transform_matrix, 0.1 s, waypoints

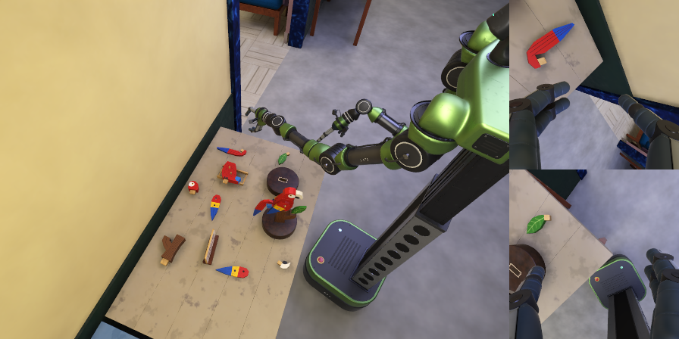R 436 -148 187, 24 4 -97, -42 -90 -15, 126, tips 0 -75 146, 12 74 147, -12 74 147. L 820 47 209, 67 -2 -75, 70 -34 63, 63, tips 0 41 145, 12 -39 147, -12 -39 147. Base. Camera 135 945 1366, 34 -47 -82, -79 -61 2
right matrix: 0.874 -0.419 0.244 0.436 -0.442 -0.896 0.043 -0.148 0.201 -0.145 -0.969 0.187; gripper: 0.126; thumb: 0.000 -0.075 0.146; index: 0.012 0.074 0.147; middle: -0.012 0.074 0.147
left matrix: 0.270 0.696 0.665 0.820 0.939 -0.342 -0.023 0.047 0.211 0.631 -0.746 0.209; gripper: 0.063; thumb: 0.000 0.041 0.145; index: 0.012 -0.039 0.147; middle: -0.012 -0.039 0.147
base: 0.000 0.000 0.000

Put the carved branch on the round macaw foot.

right matrix: 0.876 -0.413 0.249 0.437 -0.435 -0.899 0.042 -0.147 0.207 -0.145 -0.968 0.187
left matrix: 0.201 0.760 0.618 0.804 0.967 -0.254 -0.002 0.045 0.155 0.598 -0.786 0.192
